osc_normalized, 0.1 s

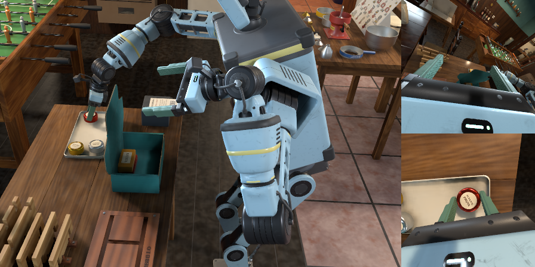R 638 -291 33, 34 4 -94, 10 -100 -1, 52. L 353 354 518, 87 -38 -31, -27 -90 34, 110. Base. Camera 338 1187 1002, -9 -81 -59, -100 7 4

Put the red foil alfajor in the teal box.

[0.000, -0.001, 0.018, 0.000, 0.000, 0.000, 0.10, 0.000, 0.000, 0.000, 0.000, 0.000, 0.000, -1.00, 0.000, 0.000, 0.000]
